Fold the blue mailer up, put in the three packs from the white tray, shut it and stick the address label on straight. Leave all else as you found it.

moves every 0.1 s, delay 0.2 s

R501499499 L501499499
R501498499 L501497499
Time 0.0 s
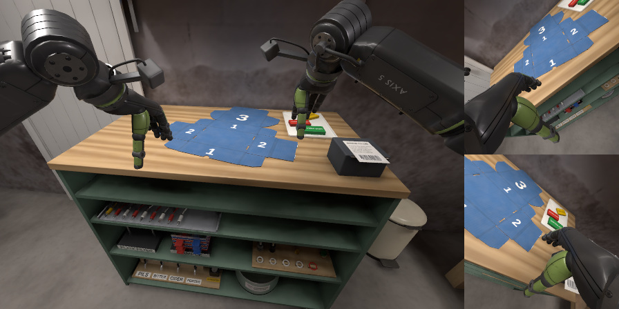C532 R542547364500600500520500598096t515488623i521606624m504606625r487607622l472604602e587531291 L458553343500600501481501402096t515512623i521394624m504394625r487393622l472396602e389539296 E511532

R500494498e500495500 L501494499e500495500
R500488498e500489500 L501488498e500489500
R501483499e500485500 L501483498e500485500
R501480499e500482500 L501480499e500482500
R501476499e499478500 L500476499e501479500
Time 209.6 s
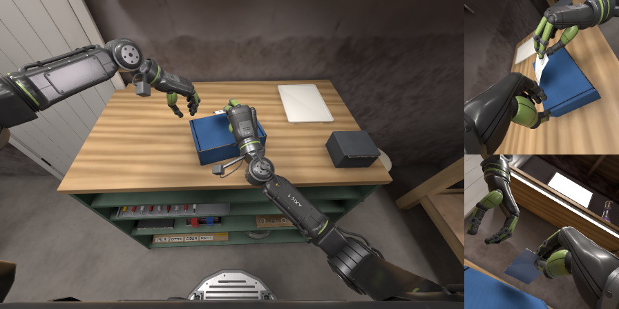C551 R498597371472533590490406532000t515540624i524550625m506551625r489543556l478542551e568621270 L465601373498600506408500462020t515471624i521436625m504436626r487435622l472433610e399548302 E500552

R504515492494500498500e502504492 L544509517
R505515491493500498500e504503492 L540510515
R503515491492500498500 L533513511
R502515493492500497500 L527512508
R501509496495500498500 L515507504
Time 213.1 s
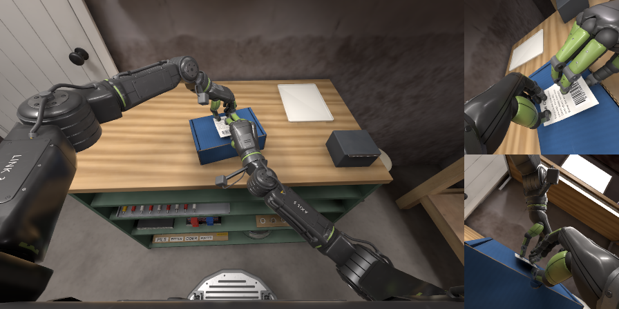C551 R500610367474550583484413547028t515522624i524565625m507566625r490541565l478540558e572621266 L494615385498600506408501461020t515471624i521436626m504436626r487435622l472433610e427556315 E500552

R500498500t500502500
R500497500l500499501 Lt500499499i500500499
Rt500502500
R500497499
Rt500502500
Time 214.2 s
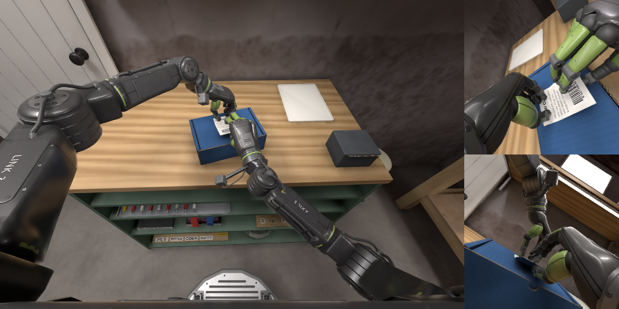C551 R500609367474550583484413547024t515526625i524565625m507566625r490541566l478539560e573621267 L494615385498600506408500461020t515471624i521435625m504436626r487435622l472433610e427556315 E500552

hold
Rt501500499 Lm501500501
hold
R501499499
R502498493
R504497487
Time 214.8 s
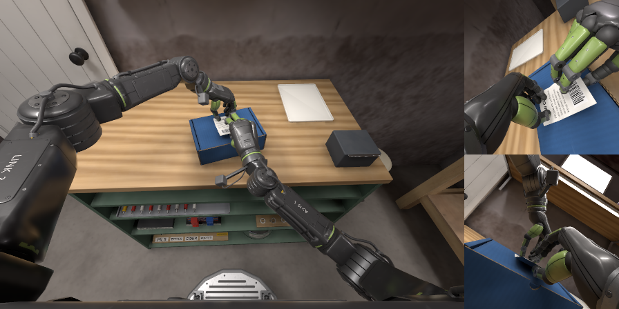C551 R499609367474550583484413547024t515526624i524565625m507566625r490541566l478539560e573621267 L494615385498600506408500461020t515471624i521435625m504436626r487435622l472433610e427556315 E500552

R506494483 Lt498499500
R509490481
R513484482t499500500e518493494 Lt497502501i500500501
R517479487i500503500m499503500e522489499 Lt496503501
R521479494e524488503
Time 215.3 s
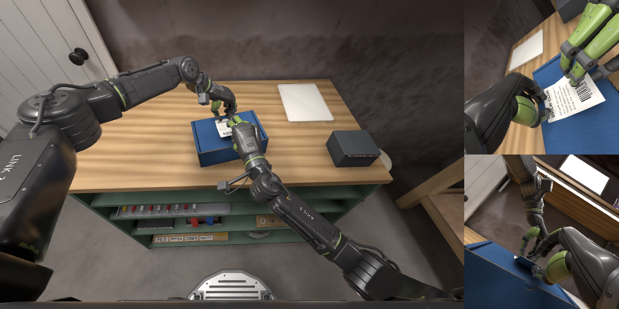C551 R503606360474550583485413547024t516526624i524565625m507566625r490541566l478539560e579621262 L494615385498600506408501461017t517468624i521436625m504436626r487435622l472433610e427556315 E500552

R524481499t500497500i500505500m500504500 Lt497503500
R525482502 Lt497503500
R525483503 Lt497504500
R525484503m500501500
R524484503t500496500i500504500m500504499 Li500498500
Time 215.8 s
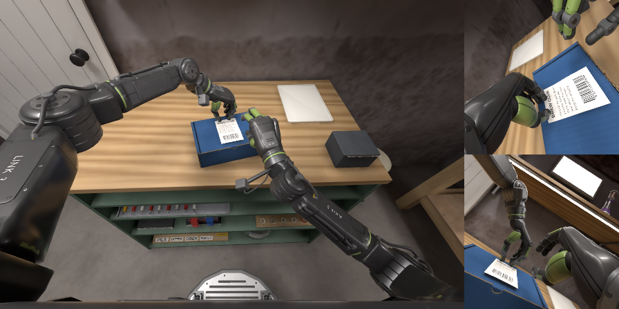C551 R513598358474550583484413547031t515524624i524570625m506570625r490541566l478539560e589616264 L494616385499600506408501461018t515470624i521437625m504436626r487435622l472433610e427556315 E500552

R519487502m500504500
R513490501
R506495501
R501498500 Lt499503501i501498501
hold
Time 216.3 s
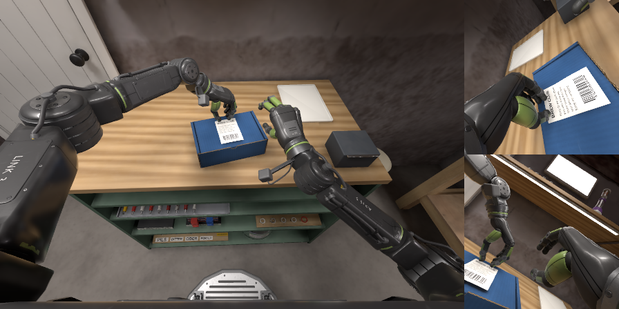C551 R525590359474550583484413547039t515520624i524574625m507574625r490541566l478539560e599609264 L494616385499600506408501461019t514470624i521437625m504436626r487435622l472433610e427556315 E500552

Li501497501
Lt499504501i500497501
hold
hold
R498499500
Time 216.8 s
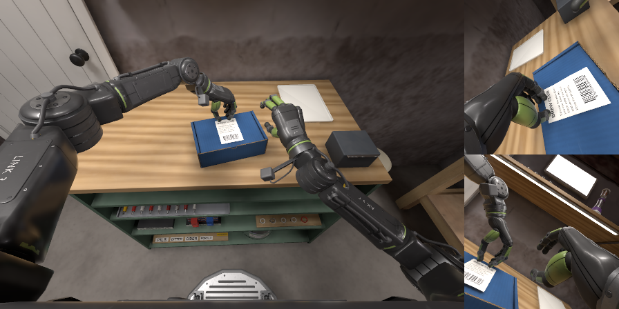C551 R525590359474550583484413547040t515519624i524575625m507574625r490541566l478539560e600609264 L494616385499600506408501461019t515470624i521437625m504436626r487435622l472433610e427556315 E500552

hold
Li500496501
hold
Lt500505501
L498501499
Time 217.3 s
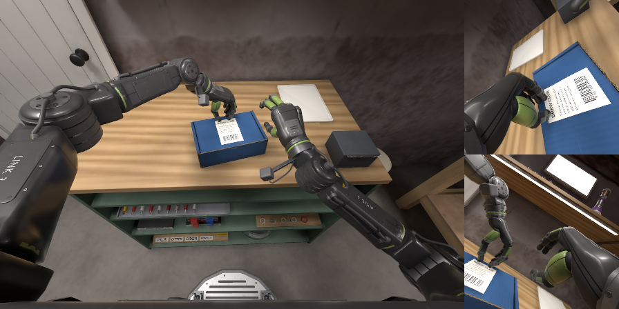C551 R525590360474550583484413547040t515519624i524575625m507574625r490541566l478539560e600609264 L494616385498600506408501461019t515470624i521436625m504436626r487435622l472433610e427556315 E500552

L498494499
L502489491500501500500
L510489476500503500500t500499500i500501500
L511496469501503500500t501497499i500502499
L508502473i500502499
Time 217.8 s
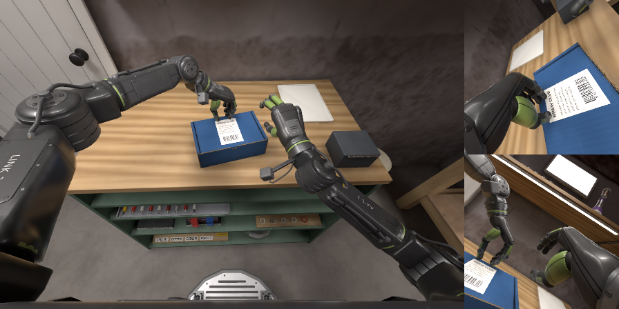C551 R525590359474550583484413547040t515519624i524575625m507574625r490541566l478539560e600609263 L494614383498600506408501462025t514474625i521433626m504436626r487435622l472433610e426555314 E500552

L504507483t500498500
L502512493t500499500i500501500
R500500500 L501512498
L500506499
L499502498
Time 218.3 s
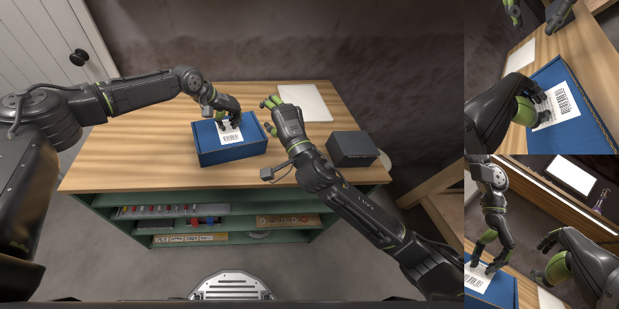C551 R525590359474550583484413547040t515519624i524575625m507574625r490541566l478539560e600609264 L498616373499600507407501464021t515471625i521435625m504436626r487435622l472433610e420554313 E500552

L500495497499501500500e500494500
Re502498502 L502490492
L504489485
L504495480
L504501480
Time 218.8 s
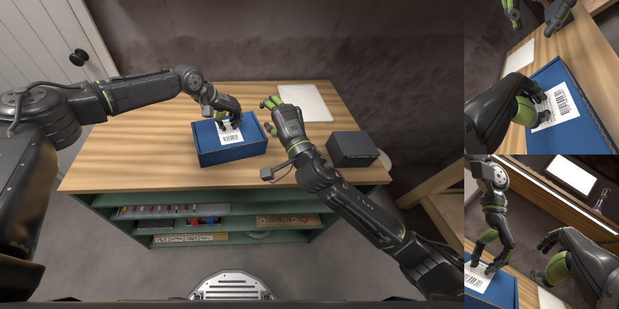C551 R525591359474550583484413548040t515519624i524575625m507574625r490541566l478539560e600609263 L499615371499600506406501465020t515471624i521436625m504436626r487435622l472433610e420552312 E500552

L503507485
L501512493500500501500
L500511498
L500506499
Li500499500
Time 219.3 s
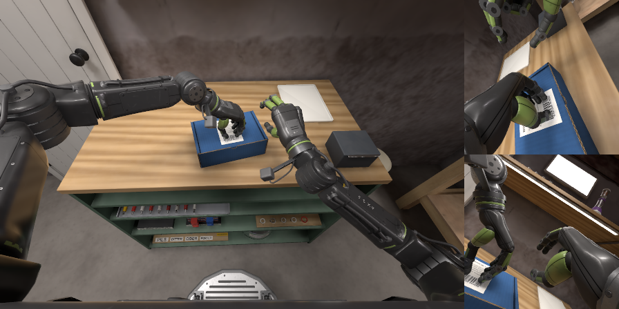C551 R525590359474550583484413547040t515519624i524575625m507574625r490541566l478539560e600609264 L501616363499600506406501465020t515471624i521436625m504436626r487435622l472433610e417551312 E500552

hold
Lt500499500
L499499498
L498488498
L490477495t500502500i500496500m500498499r500498500l500498500
L476473489i500498500m500498500e475485489
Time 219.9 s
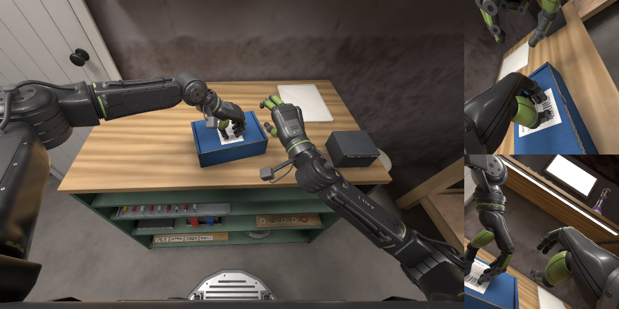C551 R525590360474550583484413547040t515519624i524575625m507574625r490541566l478539560e600609264 L501616363498600506406500465020t515471624i521436625m504436626r487435622l472433610e417551312 E500552

L464476484t500504500i500497500m500496500r500496500l500497500e467487484
L459479483500500499500i500498500e464491480
L458482483t500504500i500496500m500496500r500496500l500496500e464494477
L459482483e467495476
L460481483e469493474
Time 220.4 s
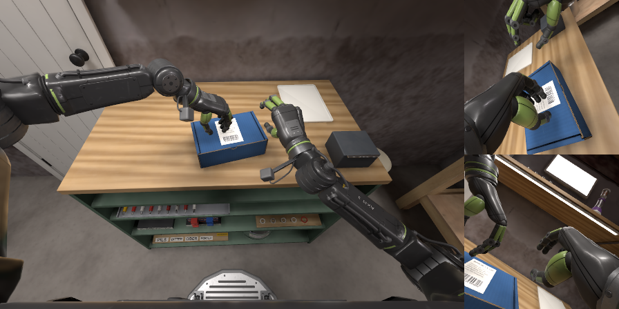C551 R525590359474550583484413547040t515519624i524575625m507574625r490541566l478539560e600609264 L487605358499600507406501465027t515474624i521432625m504432625r487432622l472430610e403545305 E500552

L460482483
L464484485t501504500i500496500m500496500r500496500l500496500
L473487488
L484492493
L494496497
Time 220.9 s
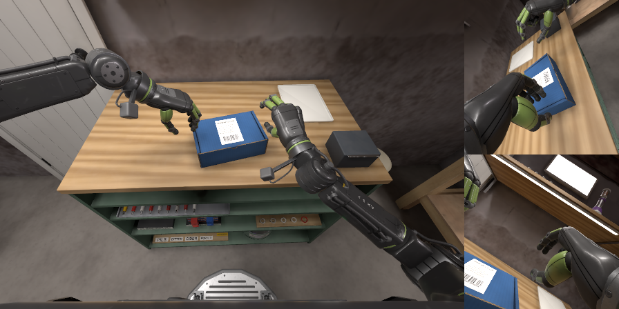C551 R525590359474550583484413547040t515519624i524575625m507574625r490541566l478539560e601609264 L464595349499600507407501464036t515479624i521427625m504427625r487427622l472424610e384542288 E500552

Lt500501500
hold
hold
hold
hold
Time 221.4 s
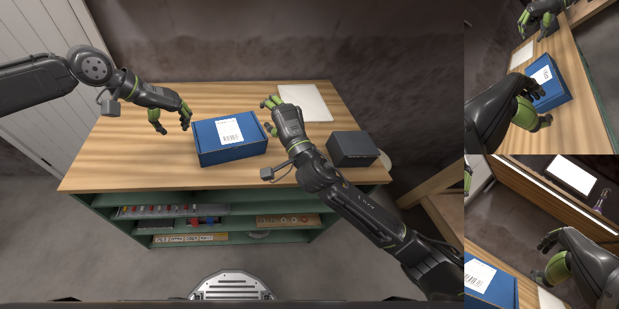C551 R525590360474550583484413547040t515519624i524575625m507574625r490541566l478539560e601609264 L461594348498600506406501465040t515481624i521425625m504426625r487425622l472423610e383542287 E500552

hold
hold
L500499499
hold
hold
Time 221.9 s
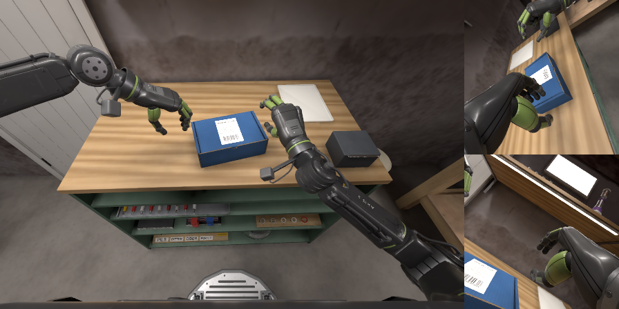C551 R525590359474550583484413547040t515519624i524575625m507574625r490541566l478539560e601609264 L461594348498600506406501465040t515481624i521425625m504426625r487425622l472423610e383542287 E500552

hold
hold
hold
hold
hold
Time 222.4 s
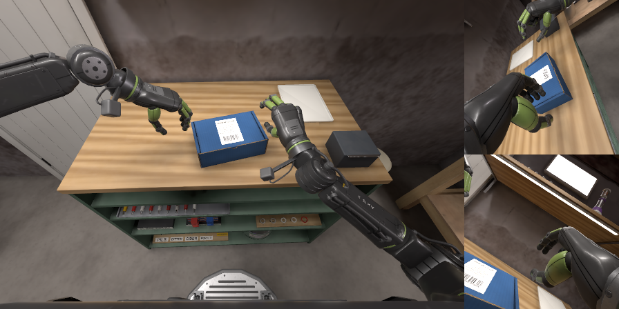C551 R525590359474550583484413547040t515519624i524575625m507574625r490541566l478539560e601609264 L461594348498600506406501465040t515481624i521425625m504426625r487425622l472423610e383542287 E500552

done
